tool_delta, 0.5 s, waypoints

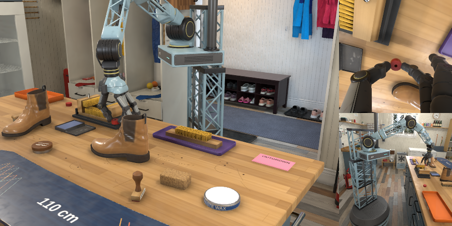R -229 454 1357, 2 100 1, 92 -1 -38, 25, tips 0 -24 175, 30 95 176, 0 24 178, -30 95 176. Base. Camera 530, 0 31 95, 100 1 0

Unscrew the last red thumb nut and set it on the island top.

R491503547500498523485t500512496i500500500m500476491r500500500 B500500500
